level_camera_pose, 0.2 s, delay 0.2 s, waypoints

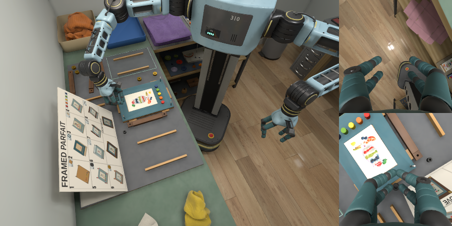R -257 755 558, 34 94 -7, -22 1 -97, 0, tips 19 -4 131, 19 8 131, -19 14 131, -19 -13 131. L 426 707 350, -5 98 -19, -97 0 26, 56, tips 19 36 131, 19 -36 131, -19 -36 131, -19 36 131. Base. Camera 1636, 0 84 54, 100 1 0
R436689389534594493478501403000t500500500i500500500m500500500r500500500 L606677337495598481403500526056t500500500i500500500m500500500r500500500 B500500500

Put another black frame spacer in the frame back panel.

R441691375533594494482500402000t500503499i500495499m500494498r500506498 Lt500501500r500500499
